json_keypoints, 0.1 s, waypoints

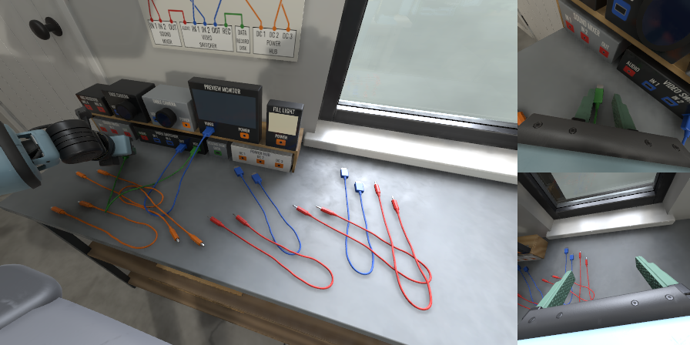R 505 -343 264, 69 11 -71, 15 -99 -1, 110. L 572 550 27, 62 35 -71, 49 -87 0, 32. Base. Head 17 46. Camera 230 24 433, 67 21 -72, 29 -96 0
{"right": {"points": [421.7, -356.7, 348.9, 495.2, -279.0, 264.2, 514.8, -407.6, 263.1]}, "left": {"points": [498.3, 507.7, 112.0, 585.1, 527.3, 27.4, 559.5, 572.3, 27.4]}, "base": [0.0, 0.0, 0.000], "head": [0.299, 0.799]}

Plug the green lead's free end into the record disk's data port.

{"right": {"points": [422.2, -356.9, 349.2, 495.7, -279.2, 264.4, 515.3, -407.7, 263.3]}, "left": {"points": [497.5, 507.7, 111.1, 585.0, 527.4, 27.3, 559.4, 572.4, 27.2]}, "base": [0.1, -0.3, 0.000], "head": [0.294, 0.799]}
